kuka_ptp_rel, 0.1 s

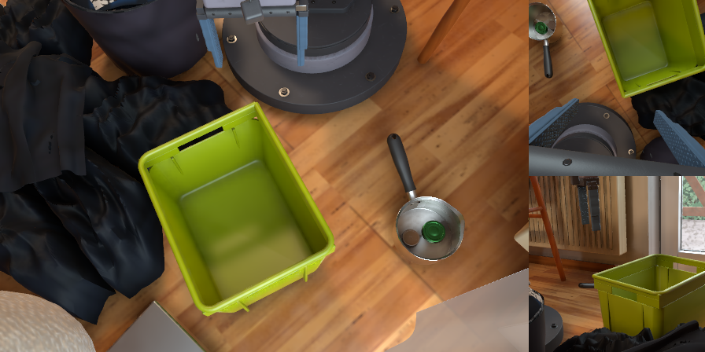R joints 15 -1 129 1 50 -19, 349 -77 388, 4 0 -100, 5 -100 0, 128. Torso joints 208. Camera 824 29 1049, -36 -11 -93, -9 99 -8

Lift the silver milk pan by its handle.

PTP_REL {A1 -3.28, A2 1.00, A3 2.09, A4 0.93, A5 -4.55, A6 1.10}
